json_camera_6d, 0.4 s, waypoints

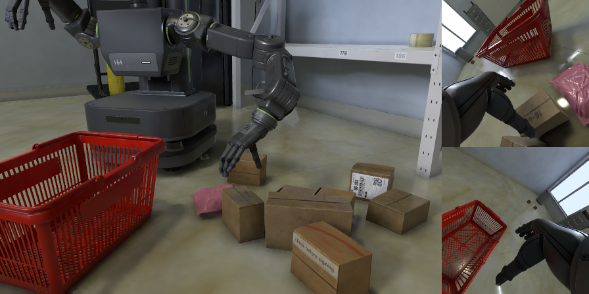R -449 -296 866, 2 95 30, -33 29 -90, 81, tips 13 -10 103, 18 89 104, 3 90 105, -11 90 102, -24 88 86. L 50 51 873, 0 95 30, 92 -12 38, 81, tips 13 10 103, 18 -89 104, 3 -90 105, -11 -90 102, -24 -88 86. Camera 483, -2 -95 -30
{"right": {"position": [-0.449, -0.296, 0.866], "rotation": [0.944, 0.081, -0.320, -0.330, 0.291, -0.898], "gripper": 0.081, "thumb": [0.013, -0.010, 0.103], "index": [0.018, 0.089, 0.104], "middle": [0.003, 0.090, 0.105], "ring": [-0.011, 0.090, 0.102], "little": [-0.024, 0.088, 0.086]}, "left": {"position": [0.050, 0.051, 0.873], "rotation": [-0.399, -0.274, 0.875, 0.917, -0.121, 0.380], "gripper": 0.081, "thumb": [0.013, 0.010, 0.103], "index": [0.018, -0.089, 0.104], "middle": [0.003, -0.090, 0.105], "ring": [-0.011, -0.090, 0.102], "little": [-0.024, -0.088, 0.086]}}

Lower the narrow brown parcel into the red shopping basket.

{"right": {"position": [-0.449, -0.296, 0.866], "rotation": [0.944, 0.080, -0.321, -0.330, 0.291, -0.898], "gripper": 0.081, "thumb": [0.013, -0.010, 0.103], "index": [0.018, 0.089, 0.104], "middle": [0.003, 0.090, 0.105], "ring": [-0.011, 0.090, 0.102], "little": [-0.024, 0.088, 0.086]}, "left": {"position": [0.054, 0.087, 0.877], "rotation": [-0.377, -0.270, 0.886, 0.926, -0.117, 0.358], "gripper": 0.081, "thumb": [0.013, 0.010, 0.103], "index": [0.018, -0.089, 0.104], "middle": [0.003, -0.090, 0.105], "ring": [-0.011, -0.090, 0.102], "little": [-0.024, -0.088, 0.086]}}
